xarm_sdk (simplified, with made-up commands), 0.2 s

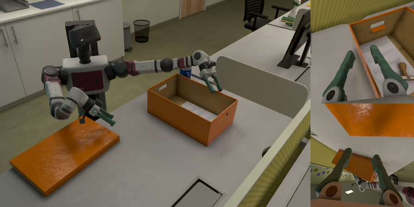R 527 90 841, 13 71 -69, -98 -3 -22, 56. L 486 664 911, 81 19 -55, 33 -93 16, 44. Camera 1594 28 1683, -79 21 -58, 25 97 2
right.set_servo_cartesian([527.4, 90.2, 840.8, -162.5, 43.4, -76.1])
right.set_gripper_position(473)
left.set_servo_cartesian([485.7, 663.5, 911.5, 163.9, -54.9, 32.6])
left.set_gripper_position(371)

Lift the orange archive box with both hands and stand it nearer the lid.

right.set_servo_cartesian([505.8, 127.7, 857.0, -169.0, 49.1, -79.2])
left.set_servo_cartesian([484.9, 663.2, 892.2, 163.8, -54.8, 32.7])
